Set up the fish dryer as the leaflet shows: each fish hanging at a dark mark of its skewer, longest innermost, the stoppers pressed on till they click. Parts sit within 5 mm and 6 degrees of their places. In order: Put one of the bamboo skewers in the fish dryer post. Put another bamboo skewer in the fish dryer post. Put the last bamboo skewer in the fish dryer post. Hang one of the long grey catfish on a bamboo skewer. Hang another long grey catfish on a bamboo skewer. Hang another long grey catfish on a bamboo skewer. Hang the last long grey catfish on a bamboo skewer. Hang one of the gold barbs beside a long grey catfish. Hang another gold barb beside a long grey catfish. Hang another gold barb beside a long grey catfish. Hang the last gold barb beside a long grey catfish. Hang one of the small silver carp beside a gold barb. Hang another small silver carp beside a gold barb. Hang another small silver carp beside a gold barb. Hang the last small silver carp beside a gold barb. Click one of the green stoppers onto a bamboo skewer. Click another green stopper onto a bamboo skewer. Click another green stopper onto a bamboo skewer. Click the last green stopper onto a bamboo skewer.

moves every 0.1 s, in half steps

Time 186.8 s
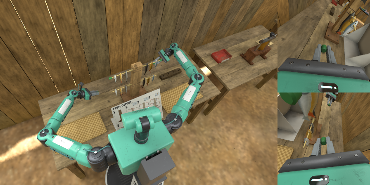C556 R551803523423549459439461569017e624769457 L437837465581539543555470422017e373799352

R542548472486496538500 L558458468508498467500
R542550472486498538500e513544488 L557458466508498467500
R542550472486500538500 L557458466506498468500
R542550472486500538500 L557456466506498468500
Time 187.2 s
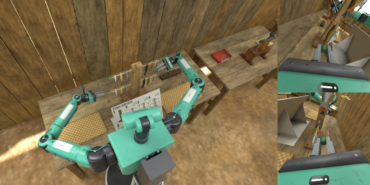C556 R560814517414521454450453573017e628778454 L449828459587517546549462421017e373807346

R543550474486498535500 L555458467506500468500
R533540478490498530500 L543466474506500474500e511538487
R523528483493500520500 L530476480506500481500
R509512489495500511500 L516486488
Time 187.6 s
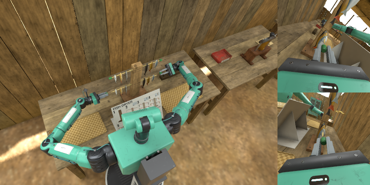C556 R567822514412501453459450577017e629788453 L457822454588501547543458420017e375815342

hold
R498498497
hold
hold
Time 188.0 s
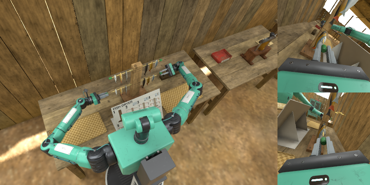C556 R567822514412500453459450577017e628788453 L458822454588501547543458420017e375816342

hold
R490498490 L510500503
R481500484 L520502510500500497500
R477500485502500499500 L524500512
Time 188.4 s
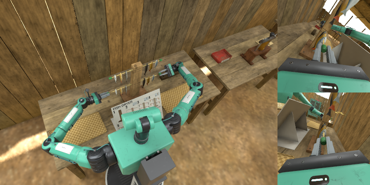C556 R565822512412500453459450577017e629788452 L460822456589500546542457420017e376816344

R478498487e500492503 L520500510
R478496487 L519498509
R479496485 L520498507
R479498488 L520498507
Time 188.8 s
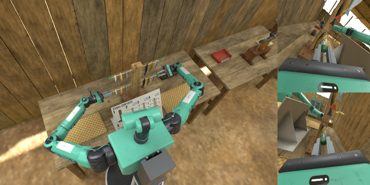C556 R560822510412501453459450576017e630787452 L465822458588500547542457420017e378818347

R477498489 L520498507
R477496489 L520498507
R478496487 L522498506
R474498484 L528498507500502500500
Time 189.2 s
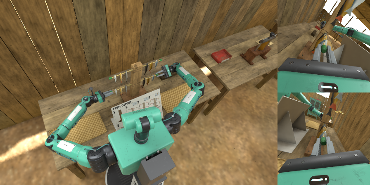C556 R558822509411501454459450577017e631786451 L467822460588500547543457420017e379818349

R473498483 L528496507
L522496503
hold
R482496489 L516498501
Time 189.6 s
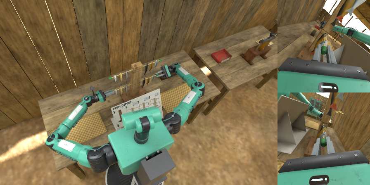C556 R557822508411501454460450577017e632786451 L468822461588500547542457420017e380818351

hold
hold
R491500494 L509500496
R498500497 L502502493
R504500499 L494502492
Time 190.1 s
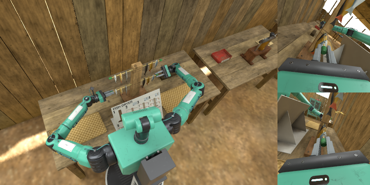C556 R557823509412501453459450577017e631787451 L468822460589499547542457420017e380818350

R511500502 L489500491
L489500491
R504498499
hold
hold
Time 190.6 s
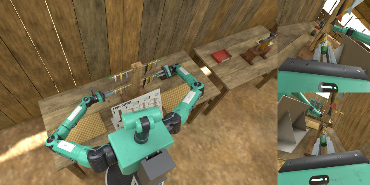C556 R558823509412500453459450577017e631787451 L467823459589499546542457420017e379819349

R494496495 L504496499
R486494491 L511496502
L512496503
R494496492500498500515 L507498500500500500515
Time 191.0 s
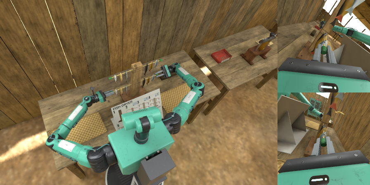C556 R557822509412501453459450577017e631787451 L468822460589500547542457420017e380819350

L503498498
hold
hold
R503498500 L495498496
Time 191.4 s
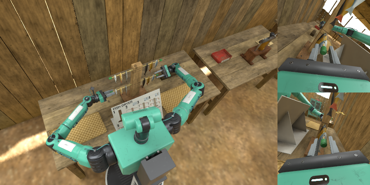C556 R556822508412500453459450576032e631787451 L469822460589500546542457420032e380819350

R519498509 L479498488
R535498517 L462498478
R545496521 L453498473
R545492517 L453498473e480486470
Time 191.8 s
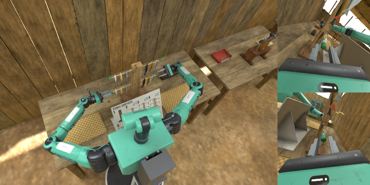C556 R564822512412501453459450576032e629788452 L461822456588500547542457420032e378818345

R532470494e512482493 L462498478e485488476
R518450470 L473498483
R509456471
R502480486 L495498494
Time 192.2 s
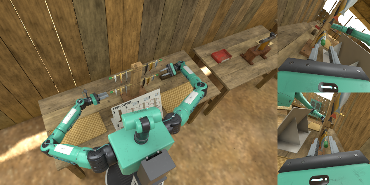C556 R567815509412501453459450576032e635784449 L457822453589500547542457420032e375816341

hold
hold
hold
hold
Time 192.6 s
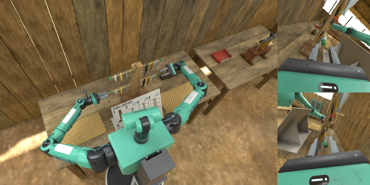C556 R567815509412501453459450576032e635784449 L457822454589500546542457420032e375816341

hold
R500496497
hold
hold
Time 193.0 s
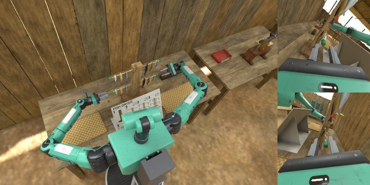C556 R567815509412501453459450576032e635784449 L457822454589500546542457420032e375816341

hold
hold
hold
hold
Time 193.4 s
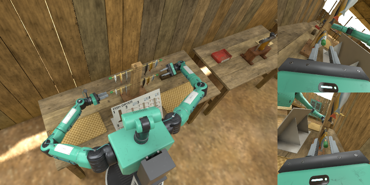C556 R567815509412501453459450576032e635784449 L457822454589500546542457420032e375816341

done
